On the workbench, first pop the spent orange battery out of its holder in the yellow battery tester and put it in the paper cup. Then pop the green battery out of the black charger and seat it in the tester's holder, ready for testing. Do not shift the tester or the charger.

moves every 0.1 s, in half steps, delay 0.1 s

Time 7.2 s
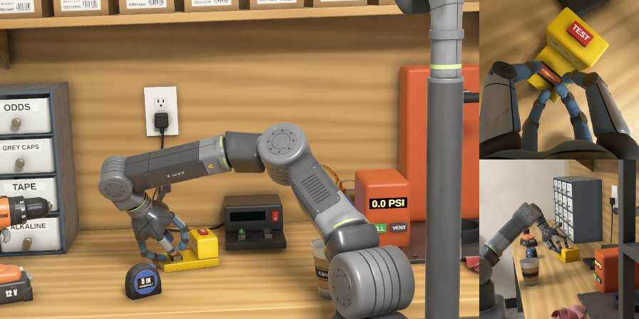C511 R461638689540579546531535412032t500453646i518500646m500500641r468497647e525575642

R503480503479492533500r496510500
R500480510478492538500r499506499
R499480513476492540500r503496498
R499480513478492540500r503493498
R500486510484494530500r503493499
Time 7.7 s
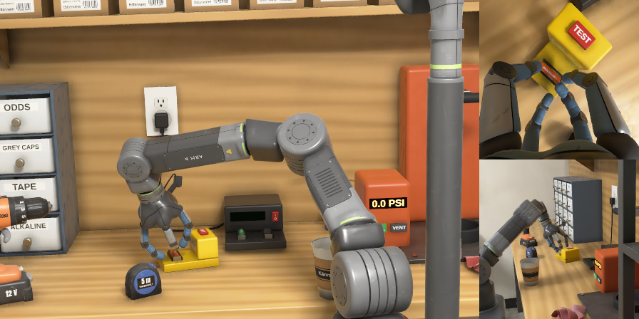C511 R461636689522590537529530409032t500453646i518500646m500501641r466507647e536571644

hold
hold
hold
hold
Rt500511500i504500500m500492493r506500500
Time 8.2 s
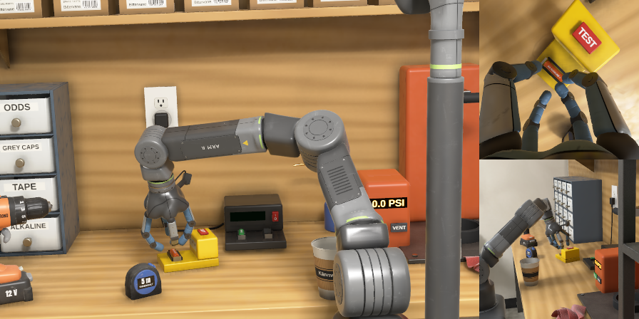C511 R461634691509595531528528408032t500453646i518500646m500501641r469500646e543570645

Rt500512500m500486489
Rm500485487
Rm500487487
Rm500491489
Rm500494491
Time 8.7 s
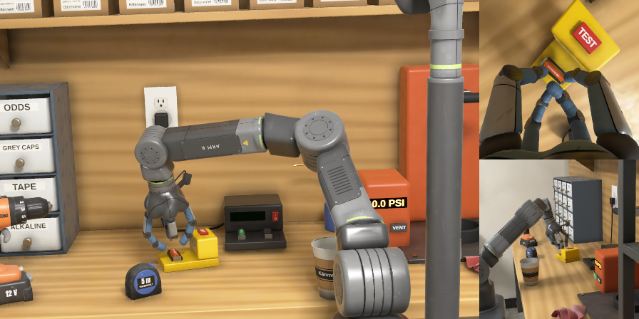C511 R461634691509595531527528408004t500465646i522500646m500484626r474500646e543570645

Rm500497492
Rm500498493
Rm500499493
Rm500499493
Rm500499493
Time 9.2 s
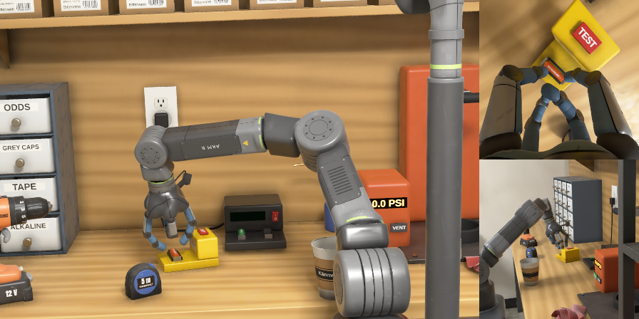C511 R461634691509595531527528408000t500465646i522500646m500479613r474500646e543570645

Rm500499493
Rm500500493
Rm500500493
Rt500488500i496500500m500506511r494500500
Rm500509515
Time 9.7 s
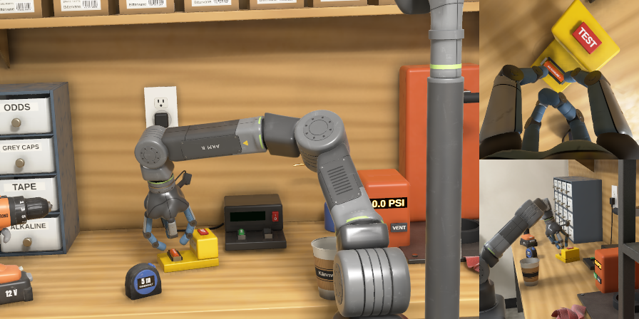C511 R461634691509595531527528408000t500465646i522500646m500478603r474500646e543570645

Rm500509515
Rm500509512
Rm500506509
Rm500505508
Rm500503506
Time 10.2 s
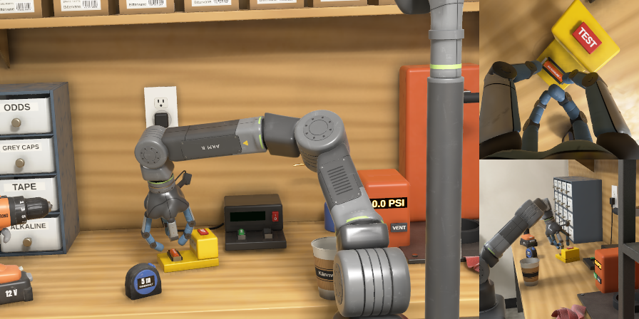C511 R461634691509595531527528408022t500453646i518500646m500491625r469500646e543570645

Rm500503506
Rm500503506
Rm500503505
Rm500503505
Rm500504505
Rm500504505
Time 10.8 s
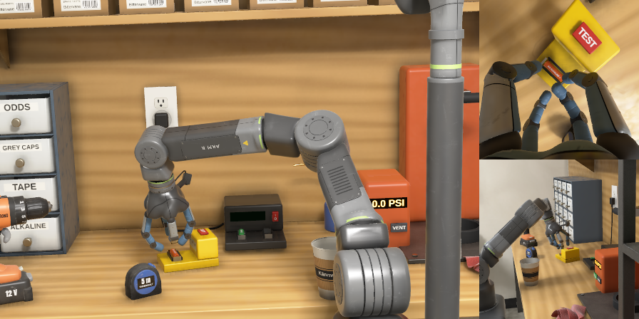C511 R461634691509595531527528408027t500453646i518500646m500495634r469500646e543570645

Rm500504505
Rm500503504
R500500500500502500500m500502503
R503506495500514498500
R506514492500528498500
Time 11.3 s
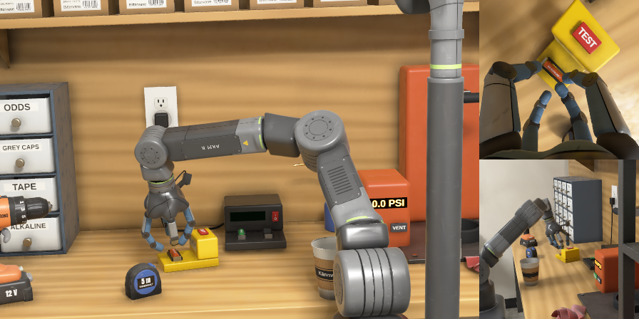C511 R461634691509595531527528408032t500453646i518500646m500501641r469500646e543570645

R510520488499540496500
R511524487499542496500
R508522490500534498500
R505522495500522498500
R502518502
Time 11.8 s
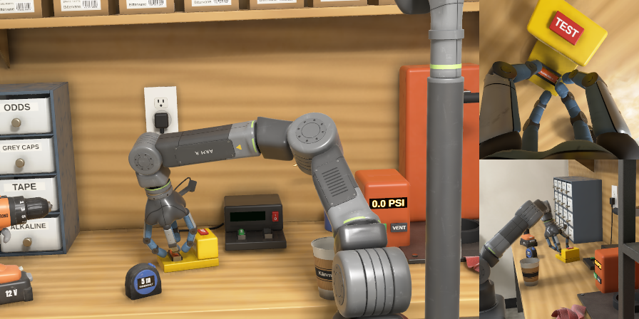C511 R463638688518595527504527404032t500453646i518500646m500501641r469500646e539572645

R499516504
R499514504500502500500
R499512504
R498512502
R500512502500496500500e500498498
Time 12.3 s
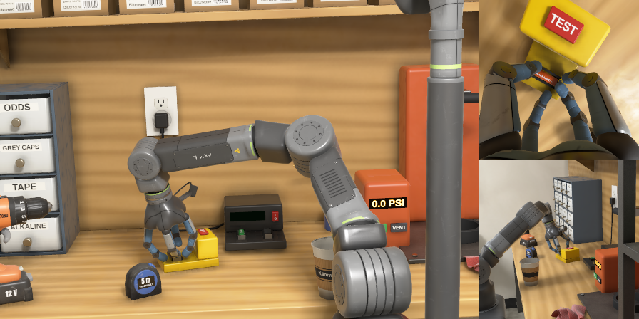C511 R462641689518595527502527404032t500453646i518500646m500501641r469500646e538573646

R501512504500488500500r498499502
R503510505500480500500m499501501r496499503
R504510507500482498500m498503501
Rm497504502r493501503
Rm497505503r491503504
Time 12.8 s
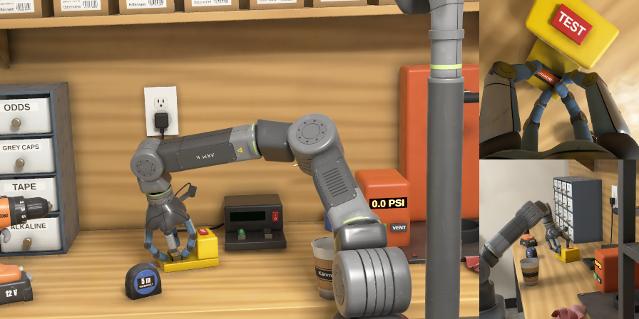C511 R462641689515595529510527404032t500453646i518500646m501500641r472498646e540572646

Rm496505503r489505504
hold
hold
R503512503500492498500
R501514506500484498500
R501514506500482498500
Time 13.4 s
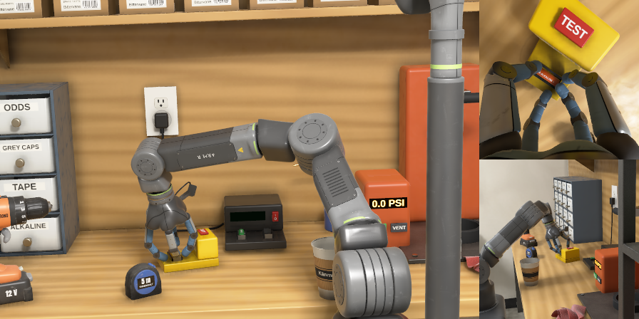C511 R462641690515595529512527405034t500453646i518500646m500502641r471499647e540572646

hold
Rm501498500r498501500
Rm501496500r496502500
Rm501495500r494503500
Rm500496501r491506501
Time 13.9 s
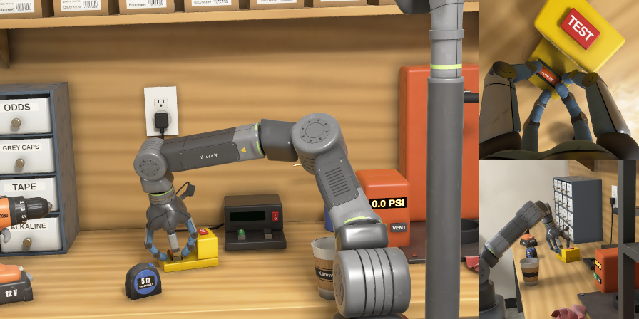C511 R462641690513595530519527406032t500453646i518500646m501501640r471498646e542572646

R503510503502500498500m499499502r489508502
R502508502504498491500m498503502r487510503
R500508502509496484500m498506502r490510503
R498506500509494477500m498509501r493510503
R498508498511494477500m498509501r496509503
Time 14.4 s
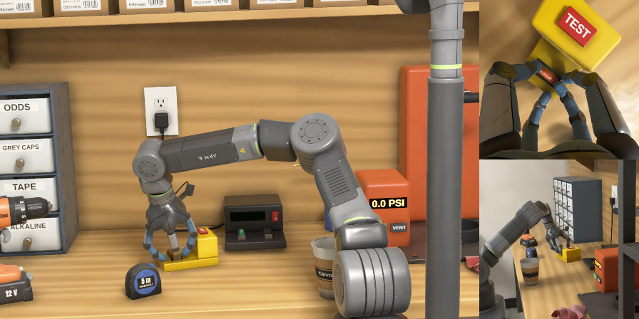C511 R462641691515594532520529406031t500453646i518500646m500499642r468501645e540572646

R500508500508494480500m498508500r499507503
R502510500m500503500r500506503
Rm501498500r499504503
Rm503491499r495501503
Rm504491499r489499504
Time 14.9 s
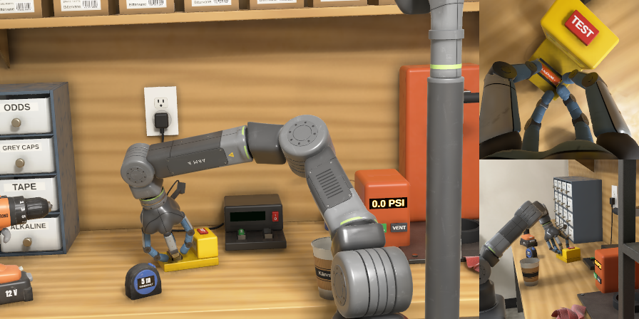C511 R462640690523590537526531409037t500453646i518500646m499506641r474503645e535573645

Rm503492498r483497504
Rm500498500r481496504
R500506502504498491500m497500500r481495504
R498504500511496483500m495503501r481497504
R494504499513494477500m498503501r481499504
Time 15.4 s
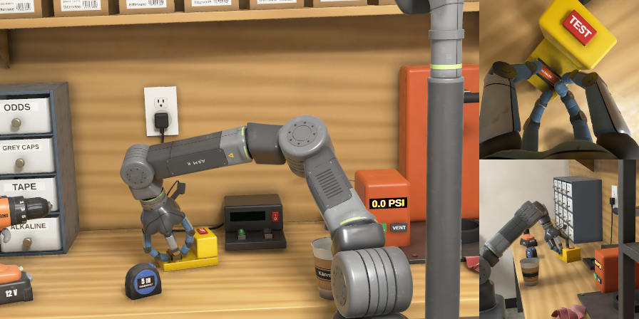C511 R462640690525589538528531409030t500453646i518500646m500499641r472497645e534573644

R494504499515492474500m500502500r480504503
Rr481507503
Rm501500500r482510503
R498506498503498493500r484512503
R500508498r486514503
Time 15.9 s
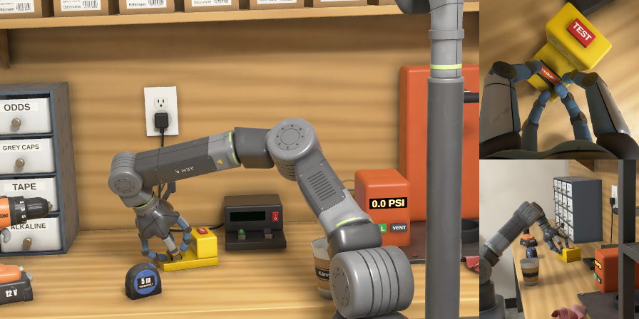C511 R462639691533583545534534412032t500453646i518500646m499501641r469498645e529574643

Rr488514503
Rr490513503
R502510498r492512503
R502510498503498493500r493511503
R500508498505496487500r492509503
R500508498508496482500r491507503
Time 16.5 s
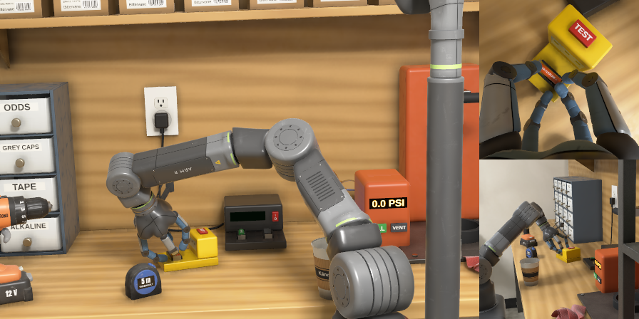C511 R461639691534582547535535413032t500453646i518500646m500501641r471503646e528574642

R500506498510494479500r489504504
R500506498510494479500r487501504
R500506498510494481500r485498504
R500508500507496486500r483497503
Rr481496503
